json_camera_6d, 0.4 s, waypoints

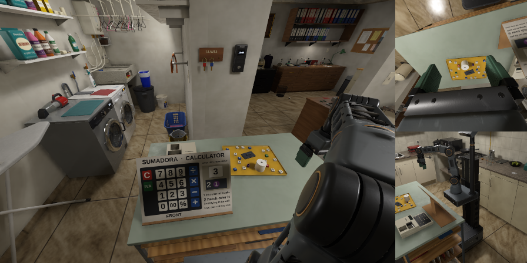R 399 96 465, 0 82 57, -100 5 -7, 94. Base. Camera 702, 0 -82 -57
{"arm": {"position": [0.399, 0.096, 0.465], "rotation": [0.085, 0.569, -0.818, -0.996, 0.049, -0.070], "gripper": 0.094}, "base": [0.000, 0.000, 0.000]}

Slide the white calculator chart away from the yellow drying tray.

{"arm": {"position": [0.399, 0.096, 0.466], "rotation": [0.085, 0.570, -0.817, -0.996, 0.049, -0.070], "gripper": 0.094}, "base": [0.010, 0.000, 0.047]}
